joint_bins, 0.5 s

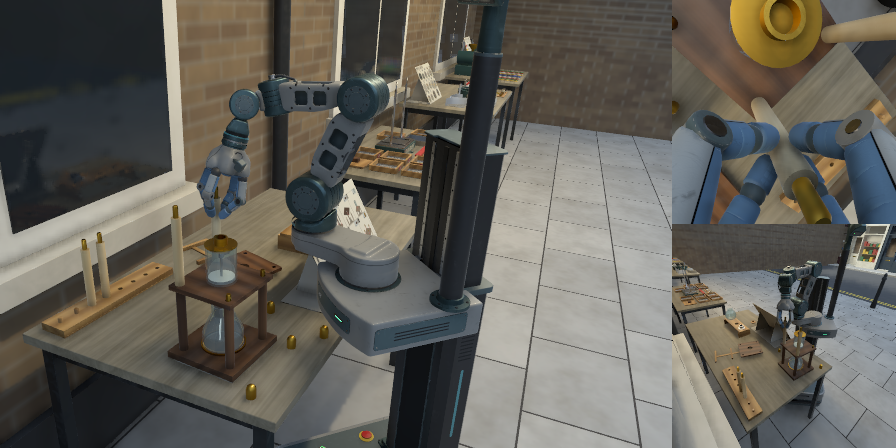R joints 58 -13 -31 137 -30 61 29, 369 -220 336, 29 6 -96, 66 -73 16, 17, tips 0 -18 156, 19 0 157, 0 18 157, -18 0 157. Torso joints 594. Base. Camera 622 1020 835, -39 -84 -39, -92 40 6

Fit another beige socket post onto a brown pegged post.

127 128 128 130 130 126 126 4 128 128 128 128 128 128 128 128 128 128 128 128 128 128 128 128
